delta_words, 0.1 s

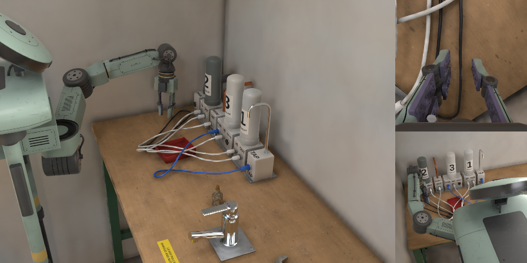R -128 879 1644, -4 99 -13, -94 0 33, 30. Base. Camera 949, 0 51 86, 100 -1 0

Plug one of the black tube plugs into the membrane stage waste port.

R left 1 down 4 tipaway 1 B500500500
